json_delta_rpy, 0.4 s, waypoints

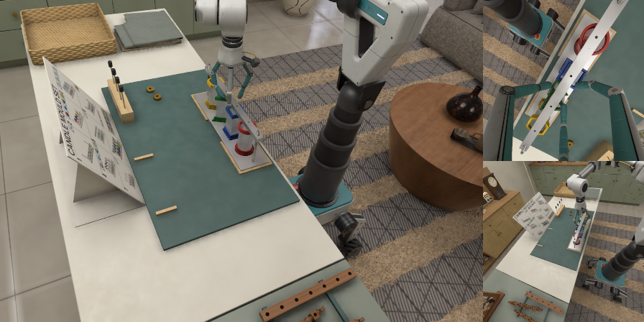R 416 -140 924, -6 -1 -100, 100 3 -6, 55, tips 0 -35 199, 29 17 199, -29 17 199. Base. Camera 881 711 1664, -37 -58 -73, -89 44 10

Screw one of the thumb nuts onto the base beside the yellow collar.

{"arm": {"position": {"x": 26.8, "y": -41.8, "z": 28.7}, "rotation": {"roll": -0.1, "pitch": -1.2, "yaw": -3.4}, "grip": 0.30, "thumb": {"thumb_x": 0.0, "thumb_y": 2.2, "thumb_z": 0.0}, "index": {"index_x": -2.1, "index_y": -2.1, "index_z": 0.0}, "middle": {"middle_x": 1.9, "middle_y": -1.0, "middle_z": 0.0}}, "base": {"forward": 0.0, "left": 0.2, "turn_left": 0.0}}
